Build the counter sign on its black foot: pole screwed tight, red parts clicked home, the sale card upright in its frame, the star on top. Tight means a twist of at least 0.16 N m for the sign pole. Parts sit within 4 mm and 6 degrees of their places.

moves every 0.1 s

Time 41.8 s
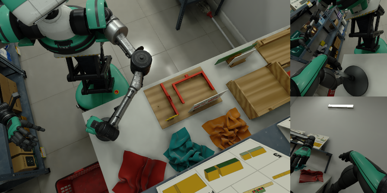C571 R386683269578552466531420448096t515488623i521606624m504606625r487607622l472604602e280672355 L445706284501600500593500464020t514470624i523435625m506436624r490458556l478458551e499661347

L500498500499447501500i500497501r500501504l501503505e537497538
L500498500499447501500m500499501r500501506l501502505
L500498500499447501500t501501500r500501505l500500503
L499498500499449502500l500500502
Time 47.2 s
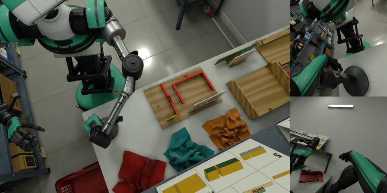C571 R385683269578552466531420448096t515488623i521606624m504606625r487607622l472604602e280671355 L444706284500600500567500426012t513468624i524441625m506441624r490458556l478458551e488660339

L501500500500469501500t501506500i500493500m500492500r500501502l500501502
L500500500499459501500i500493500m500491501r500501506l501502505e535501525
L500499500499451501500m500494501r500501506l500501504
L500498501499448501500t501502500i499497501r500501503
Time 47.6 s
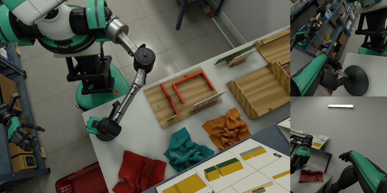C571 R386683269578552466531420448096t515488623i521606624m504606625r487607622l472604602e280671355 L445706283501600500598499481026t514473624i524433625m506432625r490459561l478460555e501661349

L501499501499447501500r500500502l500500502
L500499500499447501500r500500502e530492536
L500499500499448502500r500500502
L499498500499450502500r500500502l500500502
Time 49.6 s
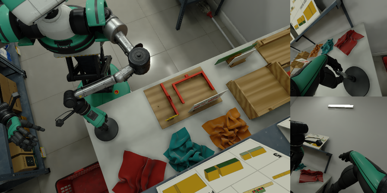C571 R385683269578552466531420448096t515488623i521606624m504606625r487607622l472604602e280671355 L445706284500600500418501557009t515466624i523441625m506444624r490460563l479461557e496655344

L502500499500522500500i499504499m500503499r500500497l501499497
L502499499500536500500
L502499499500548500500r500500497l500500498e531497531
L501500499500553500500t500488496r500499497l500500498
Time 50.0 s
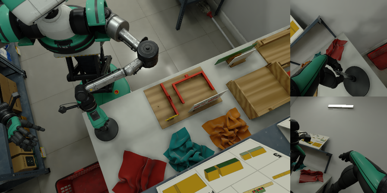C571 R386683269578552466531420448096t515488623i521606624m504606625r487607622l472604602e280671355 L445706284500600500459500591008t516466624i523441625m506445624r490460560l479461554e505655353

L501500499500554500500l500500498
L501500499500555500500
L501500499500554500500t498488496i499505498r500499498l500499499e517501526
L500500499499552500500
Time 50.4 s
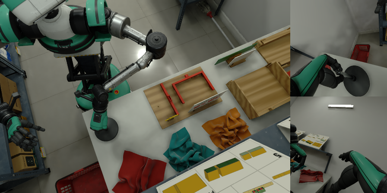C571 R386683269578552466531420448096t515488623i521606624m504606625r487607622l472604602e280671355 L445706284501600501534499594008t516465624i523440625m506445624r490459557l479460552e514656365

L500500500499549501500
L500500500500548501500t498489497r499499499l500499499
L500500499500548500500
L500500500500550500500
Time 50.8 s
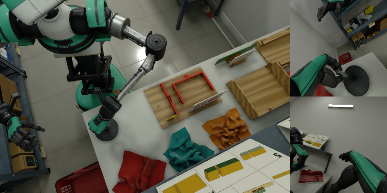C571 R386683269578552466531420448096t515488623i521606624m504606625r487607622l472604602e280671355 L445706283501600500586499551008t515465624i523440625m506444624r490458556l478459551e514658364

L500500500500552500500i499507498r500499499
L499501501500553500500e475506467
L499501501500554500500
L500501501501554500500
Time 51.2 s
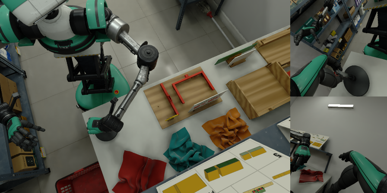C571 R386683269578552466531420448096t515488623i521606624m504606625r487607622l472604602e280672355 L445706283499600499597500478008t514464624i523440625m506444624r490457556l478459551e504661352

L500501502501554499500e458498464
L500501502500548499500
L501500502500538499500
L501500502500524499500
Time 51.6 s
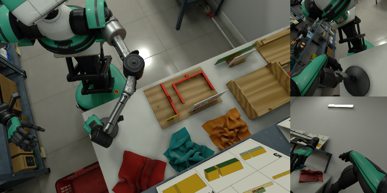C571 R385683269578552466531420448096t515488623i521606624m504606625r487607622l472604602e280672355 L444706283498600500566501425008t513465624i523441625m506444624r490457556l478459551e489660340

L501500502500511498500
hold
hold
hold
L500499501500500500500
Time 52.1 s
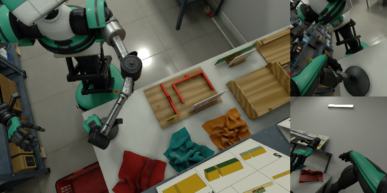C571 R386683269578552466531420448096t515488623i521606624m504606625r487607622l472604602e280672355 L444706283499600500562501422008t513465624i523441625m506444624r490457556l478459551e486660338

Lt502488496
hold
hold
L501500501499503498500t501493498i500503499m500502499
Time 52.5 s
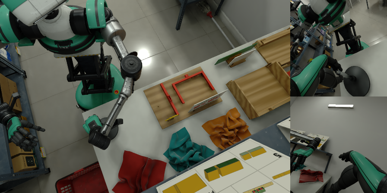C571 R386683269578552466531420448096t515488623i521606624m504606625r487607622l472604602e280672355 L444706283498600500562502421008t513466624i523441625m506444624r490457556l478459551e486660338

L502500501500505498500t500499500i500501500m500501500
L502500501500497498500t500501500i500499500m500499500
L502501501500487499500t500501500i500498500m500498500
L503501501499479499500t500501500i500497500m500497500
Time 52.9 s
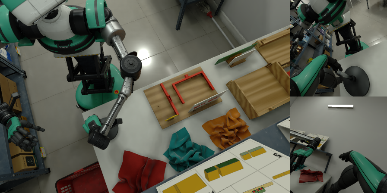C571 R385683269578552466531420448096t515488623i521606624m504606625r487607622l472604602e280672355 L444706284499600501565501424011t513468624i523440625m506444624r490457556l478459551e487660339

L503500500499473499500t500502500i500497500m500497500
L502500500499462499500t501507499i500493500m500490500r500502502l500501502e532501521
L501500500500453500500t501506500i500495500m500489501r500501504l500501503
L502499500499448501500i500496500m500492501r500503505l501503504
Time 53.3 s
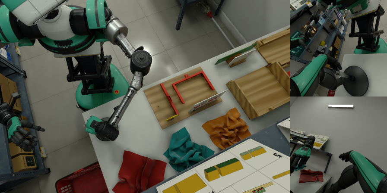C571 R386683269578552466531420448096t515488623i521606624m504606625r487607622l472604602e280672355 L445706284500600501593500464024t514473624i523434625m506434624r490458558l478459553e499661347

L502499499499446501500t501501501m500498501r500501506l501501505e537497537
L501499500499446500500t501500500r500500504
L500499500499447500500r500500504l500499503
L500499500498448501500l500500502
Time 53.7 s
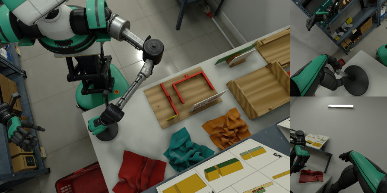C571 R386683269578552466531420448096t515488623i521606624m504606625r487607622l472604602e280672355 L445706284501600501596499529027t515474624i523433625m506432625r490459563l479461557e512660361

L500498500498450501500r500500502
L500498501499452501500r500500501e508489513
L500498500499452501500r500500501l501500501
L500498500498451501500
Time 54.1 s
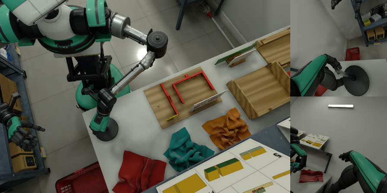C571 R386683269578552466531420448096t515488623i521606624m504606625r487607622l472604602e280672355 L445706284500600501554499584027t515474624i523433625m506432625r490460565l478461559e515656367

L499499500499449500500
L499499500499448500500e483495475
L499498500499448500500i500499500
L499498500499448499500t500495500i500505500m500506500
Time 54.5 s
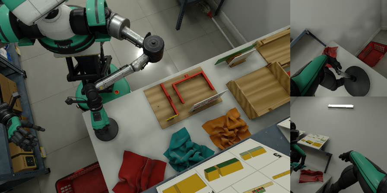C571 R386683269578552466531420448096t515488623i521606624m504606625r487607622l472604602e280671355 L445706284499600500484499599027t515474624i523433625m506432625r490460566l479461560e510655358

L499499500500447499500t500490500i500510500m500510500e467498463
L499499500500454499500t500497499i500501500m500502499
L500499501500464499500t501492498i500502499m500503498r500500498l500500498
L500499501500478499500t502489497i500502499m500503498r500500497l500500497
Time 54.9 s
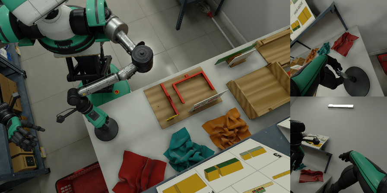C571 R386683269578552466531420448096t515488623i521606624m504606625r487607622l472604602e280672355 L445706284500600500425500566016t514469624i523438625m506438625r490460566l479461560e498655346

L500499500500490499500t502488497r500500497
Lr500500497l501500497
Lt502489497i499503500m500502500r500500497
L502500499500507500500i499503499m500502500l501499498
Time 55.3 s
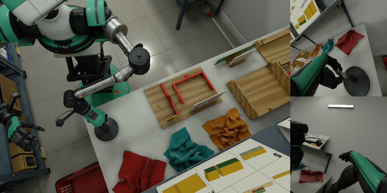C571 R386683269578552466531420448096t515488623i521606624m504606625r487607622l472604602e280672355 L445706284501600500416501555010t514466623i523440625m506442623r490460562l479461556e496655344

L502500499500517500500r500500497l500500498
L502500499500531500500t503488497i500504499m500502500l500500498e522495519
L502500498501544500500t502488497r500499497l500500498
L502499498500552500500l500499498
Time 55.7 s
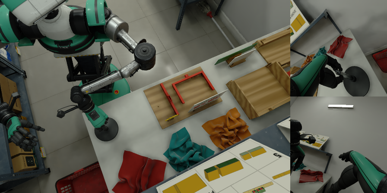C571 R385683269578552466531420448096t515488623i521606624m504606625r487607622l472604602e280672355 L445706284500600501444500583008t515466624i523441625m506444624r490460559l479460553e504654351

L502500498500554500500r500499498e531502537
L501500499500555500500t500489496r500499498l500499499
L501500499499555500500l500499499
L501501499499553500500r499499499
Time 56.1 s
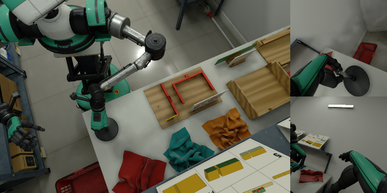C571 R386683269578552466531420448096t515488623i521606624m504606625r487607622l472604602e280671355 L445706284501600501518499598008t515465624i524440625m506444624r490458556l478459551e514656364

L500500499499550500500i499505498m500501499r499498499
L500500499499548501500t499490497i499507498m500503499
L500500499500548501500e496504493
L500500499500549501500
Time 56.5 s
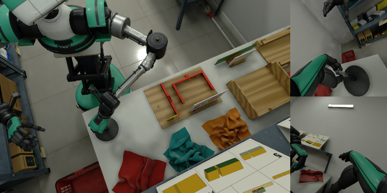C571 R386683269578552466531420448096t515488623i521606624m504606625r487607622l472604602e280672355 L445706284501600500571500571008t515464623i524439625m506444624r490457556l478459551e515657365

L499500500500551500500
L499501500500553500500
L499501501500554500500e470506464
L499500502500554500500i498509497
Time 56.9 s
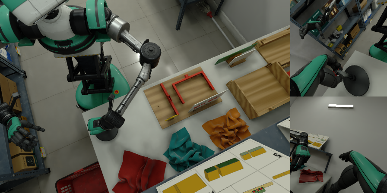C571 R386683269578552466531420448096t515488623i521606624m504606625r487607622l472604602e280672355 L445706283500600500600500495006t515463623i524439625m506446623r490457556l478459551e506661353

L499500503500554499500
L500500503501552499500i498510497m500498501e458496467
L500499503501542499500
L501499503500530499500t499490497m500494503
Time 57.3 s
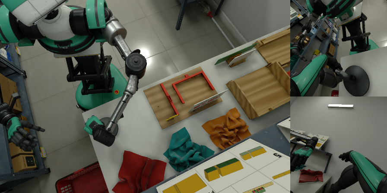C571 R385683269578552466531420448096t515488623i521606624m504606625r487607622l472604602e280672355 L444706283498600500577501436004t515463623i524439626m506450622r490457556l478459551e490660340

L502499503500516498500
L503499503500506498500
L503500502i498512496m501495502
hold
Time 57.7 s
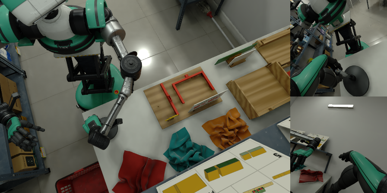C571 R385683269578552466531420448096t515488623i521606624m504606625r487607622l472604602e280672355 L444706283499600500562501422004t514463623i524438626m505449622r490457556l478459551e486660338

Lt500493498i499509497m500497501
L504498502t500498500i500502500m500499501
L504496502t500501500i500499500m500499500
L503493501t500501500i500498500m500498501
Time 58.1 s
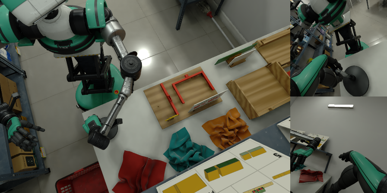C571 R385683269578552466531420448096t515488623i521606624m504606625r487607622l472604602e280672355 L444705284499600501562501422006t513464624i524437626m505449622r490457556l478459551e486660338

L503489501t500502499i500498499m500497500
L503482502499498499500t500503500i500498500m500497500
L505477503499494499500t500507500i499495500m500490500r500501502l500501502
L508475505500487499500t501510501i500493500m501485501r500502504l500501503
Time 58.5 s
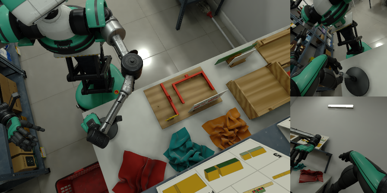C571 R385683269578552466531420448096t515488623i521606624m504606625r487607622l472604602e280672355 L445698284499600500566501425017t513468623i524433626m505441623r490458557l478459552e487658339

L512477507500480500500i500496500m501485502r501503505e525490515
L519482511500473500500t501506501m501492502r500501506l501501505
L527486517500468500500r500500504
L536488524500465500500m500501500r500500504l500500503
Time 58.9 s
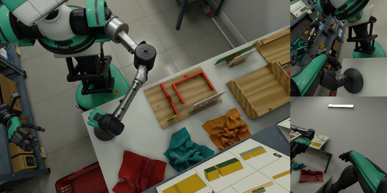C571 R386683269578552466531420448096t515488623i521606624m504606625r487607622l472604602e280672355 L454691289500600500590500457031t514476625i524430626m506429625r490459563l479460557e501655349

L544490530500464500500l500500502
L550492533500465500500t501500500r500500502e544498567
L553494535500467500500t501502500i500498499m500498500
L554495536500470500500t501505500i500495499m500495500r500500501l500500501
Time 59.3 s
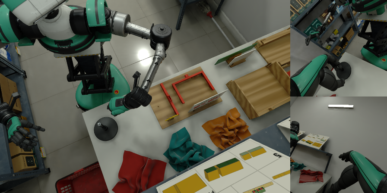C571 R386683269578552466531420448096t515488623i521606624m504606625r487607622l472604602e280671355 L475688303501600500600499505033t515477625i524429625m506429625r490459565l478460559e520655376

L555497537501472500500t500505500
L555499537501473501500
L556501537500473501500l501501501
L556503537500473500500
